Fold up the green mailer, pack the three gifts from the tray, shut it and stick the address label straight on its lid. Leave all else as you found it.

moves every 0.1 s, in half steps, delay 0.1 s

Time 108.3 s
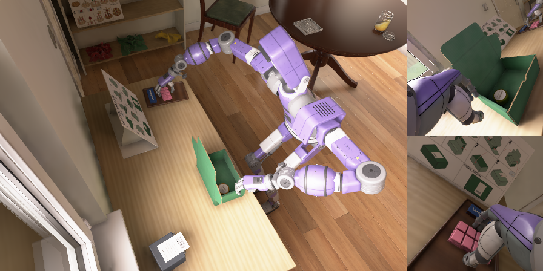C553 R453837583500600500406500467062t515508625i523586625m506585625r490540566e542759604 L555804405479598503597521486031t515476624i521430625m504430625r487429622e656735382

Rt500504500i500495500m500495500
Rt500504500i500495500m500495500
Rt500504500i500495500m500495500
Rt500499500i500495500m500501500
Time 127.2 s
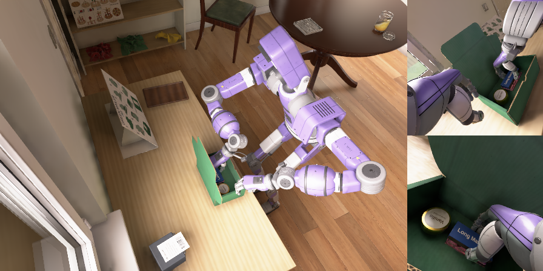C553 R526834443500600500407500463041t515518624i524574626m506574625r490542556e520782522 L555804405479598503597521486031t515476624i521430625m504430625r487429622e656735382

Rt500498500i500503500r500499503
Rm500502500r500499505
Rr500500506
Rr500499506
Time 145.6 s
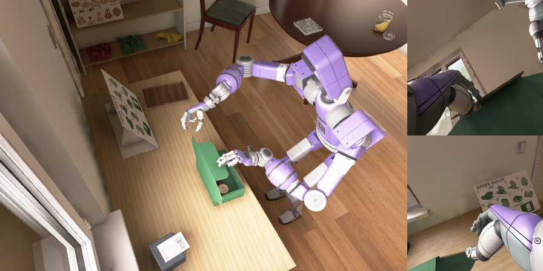C553 R495784472484572432403501524035t515522624i524572625m506572625r490540566e563766563 L528789427411529464527596511001t516457624i525442626m504440627r490457556e632805394

hold
hold
R496502500
R494502499
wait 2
Lt502476489i497512496
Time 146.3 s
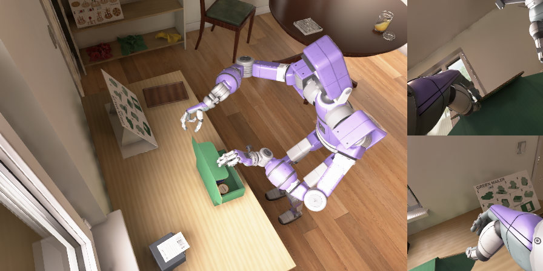C553 R494784472484572432403501524035t515522624i524572625m506572625r490540566e563766563 L528789427411529464527596511001t516457624i525442626m504440627r490457556e632805394

L494520499t502480491i497510496m501515493
L500502500508502479500t501492497i499504499m501506498
L503480502515500465500t500501500i500500499m500500501
L502460501516500458500t500502500i500499500m500499500
L496448500516500458500t500502500i500499500m499498500e459460491
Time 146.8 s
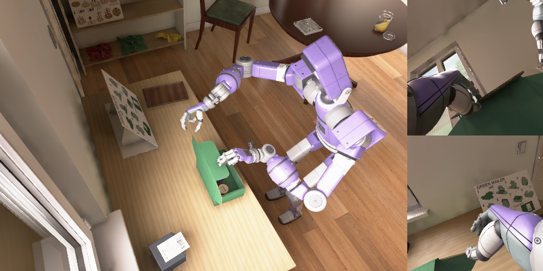C553 R494784472484572432403501524035t515522624i524572625m506572625r490540566e563766563 L529786427416543466540590516004t516459624i525440626m504439628r490457556e631804393

L487448494515502460500t500502500i500498500m499497500e448450493
L485446493516502463500e444448498
L512444503510500476500t500509500i499494499m501495499r500501503e461462499
L545436511506500490500t499515500i499490499m502491498r500501505
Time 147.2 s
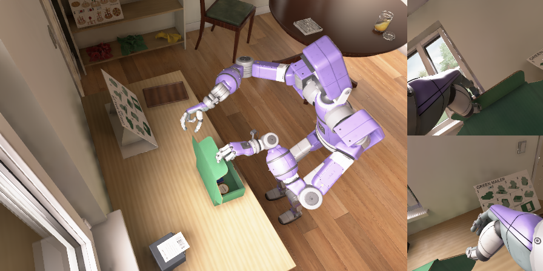C553 R494784472484572432403501524035t515522624i524572625m506572625r490540566e563766563 L527776427430566473562575525009t516461624i525438626m503436628r490457556e622795392

L561450486512498496500t499515500i499490499m502491498r500501505
L559470447524494496500t499510500i499494500m502495499r500501506
L547492416536490494500r500501505e553500457
L539500404547490492500r500501504e561502455
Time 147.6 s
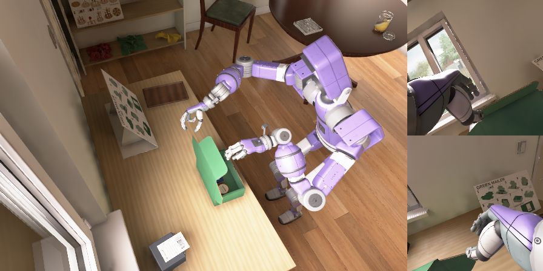C553 R494784472484572432403501524035t515522624i524572625m506572625r490540566e563766563 L539767422433572479564569535034t515477624i524428625m506427625r490459563e622792389

L534506401552488492500t500501500i500501500e563504459
L529510400554488493500
L511518403554488493500
L490530407555486492500
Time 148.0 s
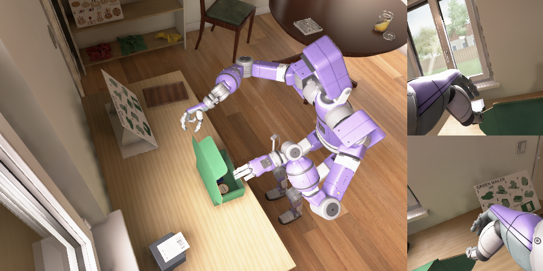C553 R494784472484572432403501524035t515522624i524572625m506572625r490540566e563766563 L546769402438578503563547562035t515478624i524428625m506427625r490460566e635793381

L462544422553486491500
L442552438552488492500
L430558447551488494500
L430556454549488493500
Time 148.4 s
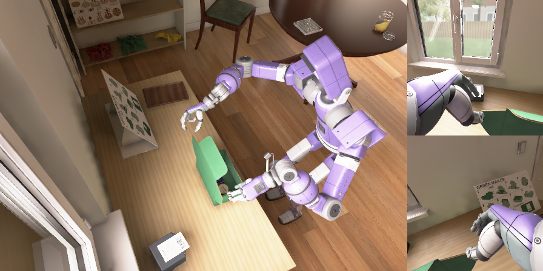C553 R494784472484572432403501524035t515522624i524572625m506572625r490540566e563766563 L536780386442575531558512581035t515478624i524428625m506427625r490460566e635796383

L452538470532492494500
L480516490513496498500
hold
hold
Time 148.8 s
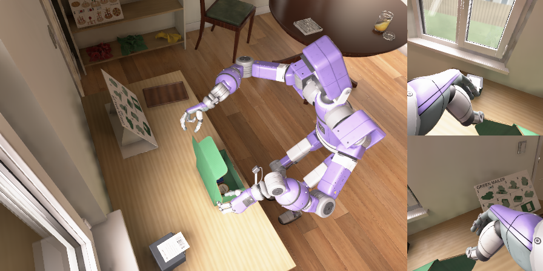C553 R494784472484572432403501524035t515522624i524572625m506572625r490540566e563766563 L530784383442571540555498583035t515478624i524428625m506427625r490460566e632796385

hold
hold
L497500501
hold
hold
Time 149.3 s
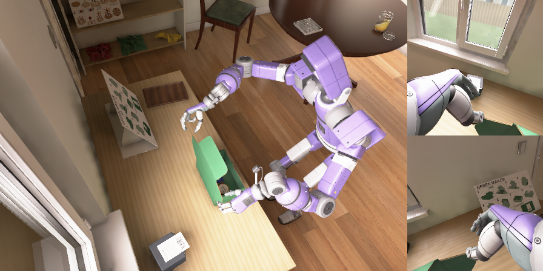C553 R494784472484572432403501524035t515522624i524572625m506572625r490540566e563766563 L529784383442571539555499583035t515478624i524428625m506427625r490460566e631796385

hold
R512514489498498503500 L499516516498498503500e510510504
R522528476496498507500 L500530531497498505500
R522536472497498505500 L498536534
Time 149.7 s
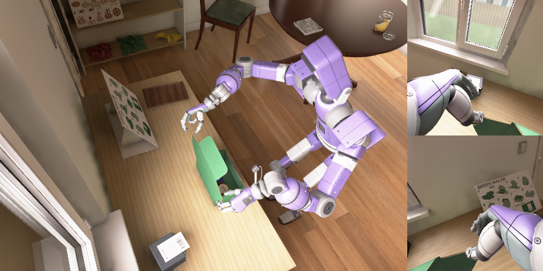C553 R496787470483571431403499523035t515522624i524572625m506572625r490540566e563768563 L529787386441571538554501584035t515478624i524428625m506427625r490460566e633798386

R514532473e497514489 L494530529
R511532474e495510485 L490530527
R510528476 L492528524
R507516485 L496518514
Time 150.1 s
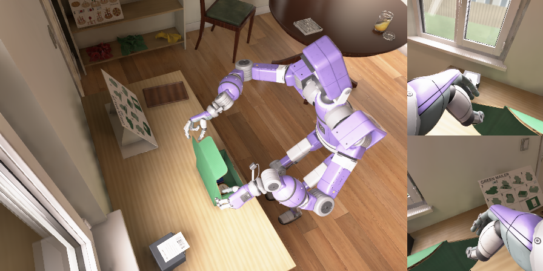C553 R499793465483570431403499523035t515522624i524572625m506572625r490540566e563771560 L528793391440571538554501584035t515478624i524428625m506427625r490460566e633802390

R503508495
hold
Rt500502500i500497500m500498500 Lt500499500i500502500m500503500
Rt500505500i500495500m500495500 Lt500496500i500504500m500505500
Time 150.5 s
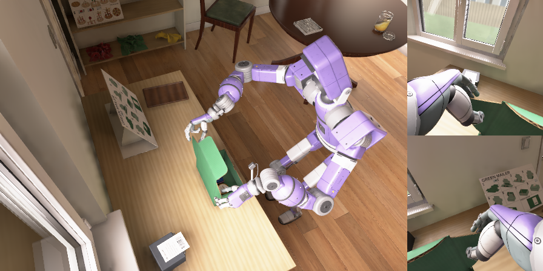C553 R499794464483570431403499523035t515522624i524571625m506572625r490540566e563772560 L528794392440571538554501584034t515478624i524429625m506428625r490460566e634803390

Ri500495500 Li500504500m500505500
Rt500504500i500495500m500495500 Li500504500m500505500
Rt500504500i500495500m500495500 Lt500497500i500504500m500505500
Ri500495500m500495500 Li500504500m500505500
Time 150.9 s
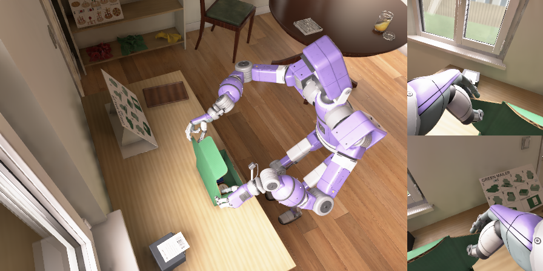C553 R499794464483570431403499523024t515527624i524566626m506566625r490540566e563772560 L528794392440571538554501584025t515474624i524433625m506434625r490460566e634802390

Rt500504500i500494500m500495500 Lt500497500i500504500m500505500
Rt500504500i500494500m500495500 Lt500497500i500504500m500505500
Rt500504500i500494500m500495500 Lt500497500i500505500m500505500
Rt500504500i500494500m500495500 Lt500497500i500505500m500505500
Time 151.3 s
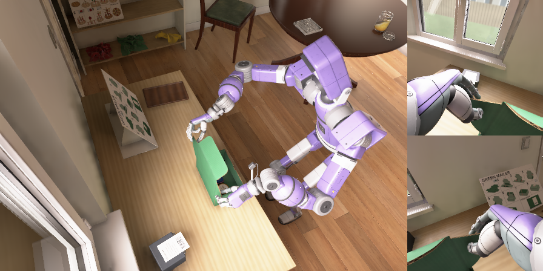C553 R499794464483570431403499523013t515532624i524558626m506560625r490540566e563772560 L528794392440571538554501584016t515471624i524438625m506440626r490460566e634802390

Rt500504500i500494500m500494500 Lt500497500i500505500m500506500
Rt500504500i500494499m500494499 Lt500496500i500505500m500506499
Rt500503499i499497499m500498499 Li500505500m500503499
Rt501511496i498496498m499495497r500500498 Lt500501500i500505500m500500499
